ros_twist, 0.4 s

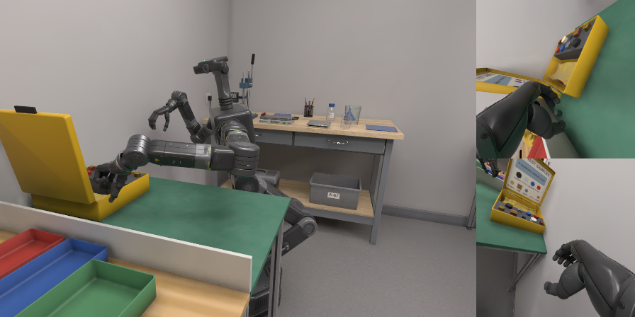R 393 -284 983, 18 20 -96, 83 50 26, 48, tips 15 15 124, 21 78 125, 4 79 125, -13 79 121, -27 81 109. L 503 464 913, 37 3 -93, -53 83 -19, 37, tips 14 -21 124, 23 -73 125, 6 -73 125, -10 -40 66, -21 -39 59. Base. Camera 258 1408 1307, -17 -94 -29, -98 18 2

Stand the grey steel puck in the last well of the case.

right_twist: {linear: {x: 0.000, y: 0.000, z: 0.000}, angular: {x: 0.00, y: 0.00, z: 0.00}}
right_gripper: {position: 0.049}
right_thumb: {thumb_x: 0.000, thumb_y: 0.000, thumb_z: 0.000}
right_index: {index_x: 0.000, index_y: 0.000, index_z: 0.000}
right_middle: {middle_x: 0.000, middle_y: 0.000, middle_z: 0.000}
right_ring: {ring_x: 0.000, ring_y: 0.000, ring_z: 0.000}
right_little: {little_x: 0.000, little_y: 0.000, little_z: 0.000}
left_twist: {linear: {x: 0.071, y: 0.075, z: -0.029}, angular: {x: 0.05, y: -0.07, z: -0.19}}
left_gripper: {position: 0.037}
left_thumb: {thumb_x: 0.000, thumb_y: 0.000, thumb_z: 0.000}
left_index: {index_x: 0.000, index_y: 0.000, index_z: 0.000}
left_middle: {middle_x: 0.000, middle_y: 0.000, middle_z: 0.000}
left_ring: {ring_x: 0.000, ring_y: 0.000, ring_z: 0.000}
left_little: {little_x: 0.000, little_y: 0.000, little_z: 0.000}
cmd_vel: {linear: {x: 0.000, y: 0.000}, angular: {z: 0.000}}
